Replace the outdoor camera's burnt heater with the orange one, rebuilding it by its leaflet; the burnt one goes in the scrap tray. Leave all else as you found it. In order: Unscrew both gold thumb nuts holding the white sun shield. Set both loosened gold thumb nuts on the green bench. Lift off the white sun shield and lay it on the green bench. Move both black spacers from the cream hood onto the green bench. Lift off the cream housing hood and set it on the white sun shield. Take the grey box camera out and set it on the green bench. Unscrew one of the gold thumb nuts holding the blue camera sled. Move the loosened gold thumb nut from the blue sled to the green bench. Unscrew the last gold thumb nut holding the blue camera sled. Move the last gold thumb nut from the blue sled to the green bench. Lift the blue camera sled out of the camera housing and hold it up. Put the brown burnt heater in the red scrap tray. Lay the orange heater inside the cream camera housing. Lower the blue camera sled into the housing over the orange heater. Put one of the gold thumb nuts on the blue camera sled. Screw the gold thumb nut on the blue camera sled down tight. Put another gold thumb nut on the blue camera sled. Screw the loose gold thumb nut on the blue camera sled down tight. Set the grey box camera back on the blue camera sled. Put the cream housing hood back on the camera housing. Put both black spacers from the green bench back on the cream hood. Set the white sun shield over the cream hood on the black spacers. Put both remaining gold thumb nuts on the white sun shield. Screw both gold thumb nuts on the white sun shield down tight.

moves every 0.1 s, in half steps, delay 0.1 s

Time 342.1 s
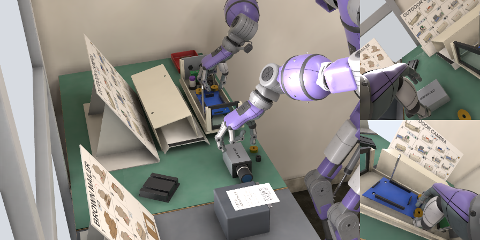C532 R512731666500600501407501462029t514525624i525569626m506569625r490541561e548673747 L524730578500600500597500522070t515496625i524411626m507410625r490459566e596653533

R500500500499398498500r500499505e532458547
R500500500499402498500r500499504
R498496501496410499500r500500503
R498498501498418500500t501500500
R498498500498422500500r500500501
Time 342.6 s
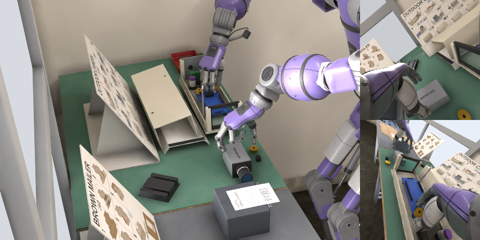C532 R512731666500600501463501407030t515525625i524569626m506569625r490540566e552665753 L524730578500600500597500522070t515496625i524411626m507410625r490459566e596653533

R499500498498422500500
R498500500498418500500
R498500500500408500500
R500500498500396500500
R500500498500386500500e446514422
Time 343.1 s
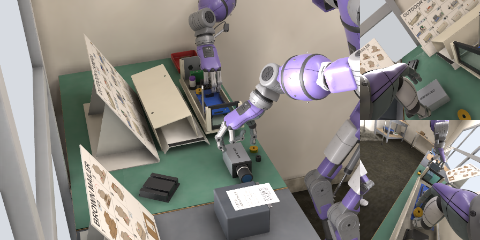C532 R512731666500600500543500410030t515525625i524569626m506569625r490540566e545668744 L524730578500600500597500522070t515496625i524411626m507410625r490459566e596653533

R500500498500388498500t500502500i500498500
R500498500500418498500t500505500i500494500m500496500
R502498500500458500500t500505500
R501500502502486500500t499500500i500494500m500496500
R502500500502494500500t500499500i500494500m500496501
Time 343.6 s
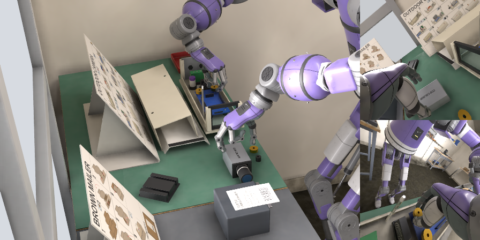C532 R512731666500600500580500440022t515527625i524564626m506565625r490540566e537670731 L523730578500600500597500522070t515496625i524411626m507410625r490459566e596653533

R500502498502496500500i500494499m500496500
R498502500500498500500i500499499m500495500
R498502501500530500500m500494499
R500500502500576500500t500503500i499498500m500499500e533492563
R500500502501608502500t500508498i499495499m500498498r500500499
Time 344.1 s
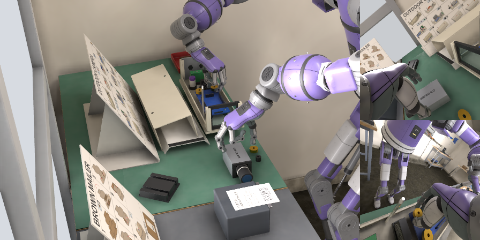C532 R512731665500600501558500418020t515527625i524561626m506562626r490540566e540670735 L523730578500600500597500522070t515496625i524411626m507410625r490459566e596653533

R499500504500618502500t501514496i499493498m500495497r500500497
R498500501500610502500t501515496i499491497m500491496e549480571
R498500501498596500500m500490496r500500497
R500500502498588500500t502512497r500500497
R500500502500584502500
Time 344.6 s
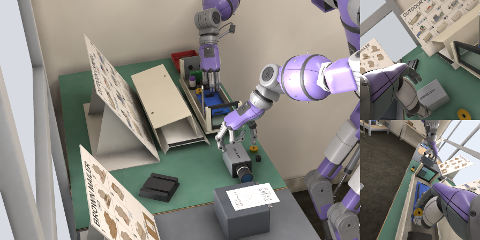C532 R512731665501600501481501402017t515529624i525560625m507563625r490540562e550665751 L524730578500600500597500522070t515496625i524411626m507410625r490459566e596653533

R500500502500582502500m499490496r500500497
R501500502500584500500
R501500502500590500500r500501497
R500500502500594502500
R500500502500604502500
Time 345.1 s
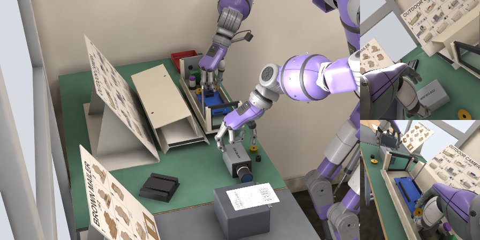C532 R512731665501600501414501449017t515529624i525560625m506563625r490541558e551669751 L523730578500600500597500522070t515496625i524411626m507410625r490459566e596653533

R500500502500612502500r500501498
R502500500500618502500e449542418
R502500500501620502500
R502498500502590500500
R502498500502544500500
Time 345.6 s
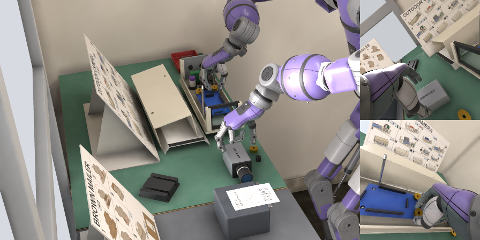C532 R512731665500600500405501532017t515529624i525560625m506562625r490542556e541679733 L523730578500600500597500522070t515496625i524411626m507410625r490459566e596653533

hold
hold
Rm499492497r500501500
Rt501506499i499496499m500496499
R502498499500496500500t500499500i500501500m501500500r500499500
R502498500500494500500m500501500r500499500
